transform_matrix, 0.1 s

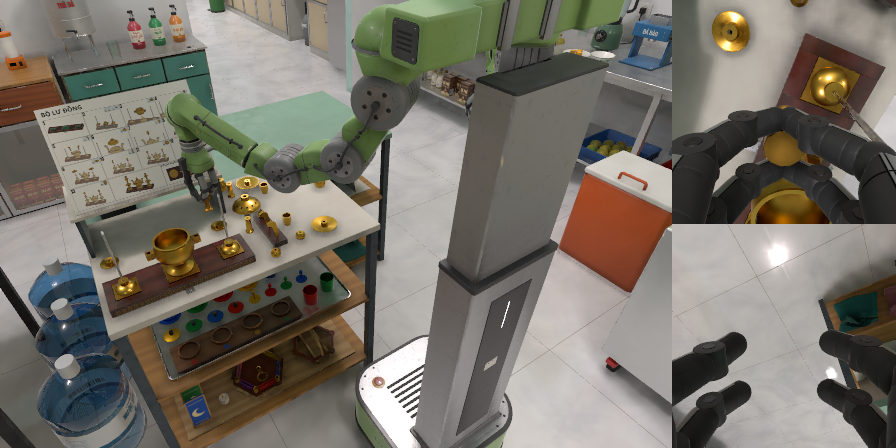R 390 -464 233, 22 -10 -97, 42 91 0, 45, tips 18 -31 147, 18 31 147, -18 30 147, -18 -31 147. L 519 494 201, 1 -1 -100, -94 -33 0, 0, tips 19 3 145, 18 -6 146, -18 -4 146, -18 5 146. Base. Camera -589 724 901, 68 -41 -61, -53 -85 -3
right matrix: -0.881 0.418 0.221 0.390 0.406 0.908 -0.102 -0.464 -0.244 0.000 -0.970 0.233; gripper: 0.045; thumb: 0.018 -0.031 0.147; index: 0.018 0.031 0.147; middle: -0.018 0.030 0.147; ring: -0.018 -0.031 0.147
left matrix: 0.333 -0.943 0.005 0.519 -0.943 -0.333 -0.006 0.494 0.008 -0.003 -1.000 0.201; gripper: 0.000; thumb: 0.019 0.003 0.145; index: 0.018 -0.006 0.146; middle: -0.018 -0.004 0.146; ring: -0.018 0.005 0.146
base: 0.000 0.000 0.000

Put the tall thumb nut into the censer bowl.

right matrix: -0.881 0.419 0.221 0.390 0.406 0.908 -0.102 -0.464 -0.244 0.000 -0.970 0.233; gripper: 0.046; middle: -0.018 0.031 0.147; ring: -0.018 -0.032 0.147
left matrix: 0.389 -0.921 0.004 0.494 -0.921 -0.389 -0.002 0.544 0.004 -0.003 -1.000 0.207; thumb: 0.018 -0.026 0.125; index: 0.018 0.036 0.112; middle: -0.018 0.037 0.111; ring: -0.018 -0.037 0.112
